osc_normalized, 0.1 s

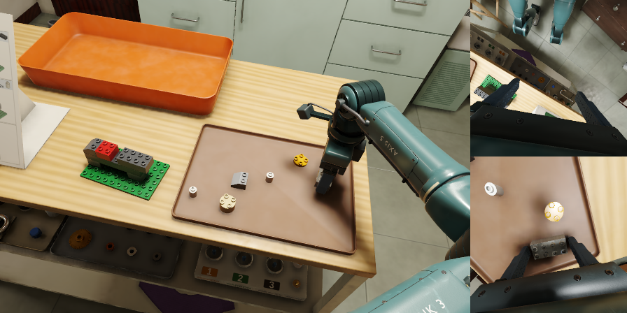R 429 -515 24, 0 -1 -100, 84 -54 1, 76. L 332 119 217, 0 0 -100, 0 100 0, 110. Base. Camera 57 -202 589, 61 -17 -78, -19 -98 7

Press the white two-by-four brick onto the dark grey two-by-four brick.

[0.000, 0.000, 0.000, 0.000, 0.000, 0.000, 0.34, 0.000, 0.000, 0.000, 0.000, 0.000, 0.000, -1.00, 0.000, 0.000, 0.000]
